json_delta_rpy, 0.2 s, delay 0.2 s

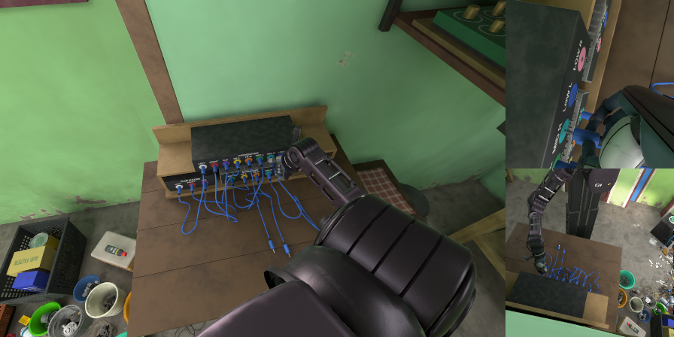R 418 -399 133, 80 30 -51, -35 -46 -82, 0, tips 12 30 90, 16 47 92, 5 38 53, -8 36 47, -19 35 43. Base. Head -41 54. Camera 105 -52 745, 45 -38 -81, -65 -76 0

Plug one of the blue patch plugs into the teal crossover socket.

{"arm": {"position": {"x": 7.1, "y": -4.2, "z": 1.0}, "grip": 0.00, "little": {"little_x": -0.2, "little_y": 1.1, "little_z": -1.2}}}
